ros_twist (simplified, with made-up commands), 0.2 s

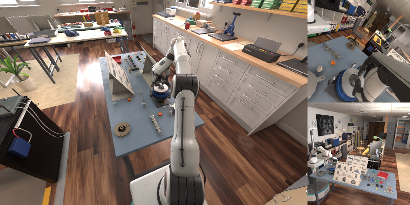R 665 -192 156, 0 0 -100, -9 100 0, 4, tips 24 48 154, 25 85 157, 9 62 105, -14 57 93, -30 56 85. Base. Head -22 45. Camera 18 125 689, 66 -27 -71, -37 -93 0

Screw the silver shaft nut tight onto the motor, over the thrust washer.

twist: {linear: {x: 0.000, y: 0.000, z: 0.000}, angular: {x: 0.00, y: 0.00, z: 0.00}}
gripper: {position: 0.000}
thumb: {thumb_x: 0.000, thumb_y: 0.010, thumb_z: 0.003}
index: {index_x: 0.000, index_y: -0.012, index_z: 0.000}
middle: {middle_x: 0.000, middle_y: 0.000, middle_z: 0.000}
ring: {ring_x: 0.000, ring_y: 0.000, ring_z: 0.000}
little: {little_x: 0.000, little_y: 0.000, little_z: 0.000}
cmd_vel: {linear: {x: 0.000, y: 0.000}, angular: {z: 0.00}}
head: {pan: 0.00, tilt: 0.00}
